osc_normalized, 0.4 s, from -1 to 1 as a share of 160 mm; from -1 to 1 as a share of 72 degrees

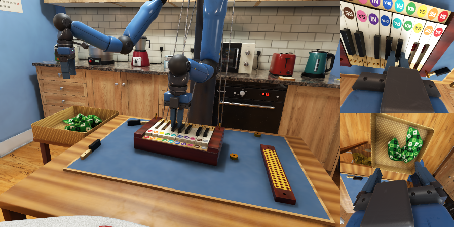R 623 -159 226, 0 0 -100, -50 -87 0, 94. L 380 337 88, 0 0 -100, 52 -85 0, 15. Base. Camera 886 913 401, -60 -73 -33, -78 63 3

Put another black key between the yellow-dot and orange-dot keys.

[0.000, 0.000, 0.000, 0.000, 0.000, 0.000, -1.00, 0.014, -0.008, 0.080, 0.000, 0.001, -0.021, 0.68, 0.000, 0.000, 0.000]
